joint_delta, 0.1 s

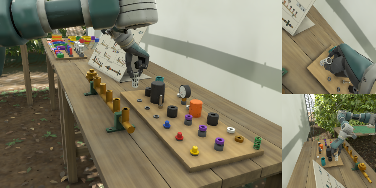R joints 101 26 -106 104 -120 65 -102, 565 36 99, 0 0 -100, 98 19 0, 10, tips 15 29 124, 15 66 125, 6 44 73, -10 40 65, -21 39 59. Torso joints 661. Base. Camera 95 -815 369, 48 81 -34, 87 -49 4

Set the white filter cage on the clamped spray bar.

R536470525525539545527490t500508498i501493499m500500497r500500497l500500497
